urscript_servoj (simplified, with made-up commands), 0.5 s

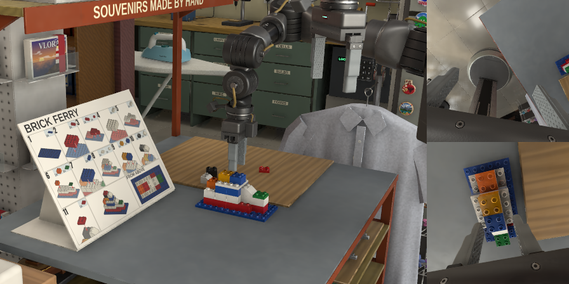R joints 105 59 -116 108 -75 3 0, 465 -431 120, 0 0 -100, -68 -73 0, 43. L joints 155 -7 -136 95 -26 60 -159, 458 5 427, 0 0 -100, 0 -100 0, 110. Torso joints 756. Base. Camera 992 965 639, -30 -91 -30, -95 31 3
right: servoj([1.8249, 1.0320, -2.0179, 1.8855, -1.3146, 0.0505, 0.0070])
right: rq_move(155)
left: servoj([2.7109, -0.1209, -2.3675, 1.6528, -0.4456, 1.0525, -2.7768])
left: rq_move(0)
set_torso([0.756])
set_base([0.000, 0.000, 0.0000])

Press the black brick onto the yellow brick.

right: servoj([1.8751, 1.1490, -2.1477, 1.6531, -1.2628, 0.0973, -0.5558])
left: servoj([2.7113, -0.1195, -2.3672, 1.6552, -0.4455, 1.0509, -2.7766])
set_base([0.000, 0.000, -0.0003])
